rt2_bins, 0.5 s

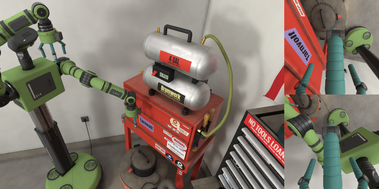R 281 54 704, 0 0 -100, 0 -100 0, 102. L 586 283 190, 0 -1 -100, -2 -100 1, 102. Camera 1130 -414 1113, -44 67 -60, 84 55 0

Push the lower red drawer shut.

1 128 128 128 128 128 128 0 128 128 128 128 128 128 0
